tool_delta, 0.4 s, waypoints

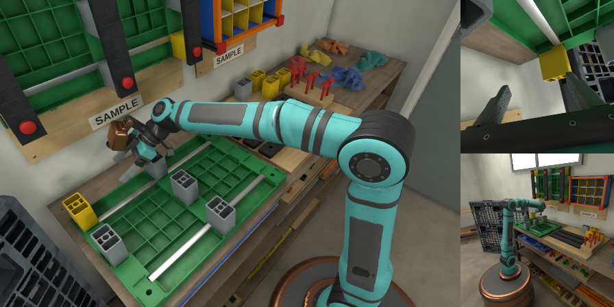R -330 642 593, -70 61 -36, 46 0 -89, 86. Camera 788, 0 70 72, 100 -1 0

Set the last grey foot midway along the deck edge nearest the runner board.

R593436379525501519500
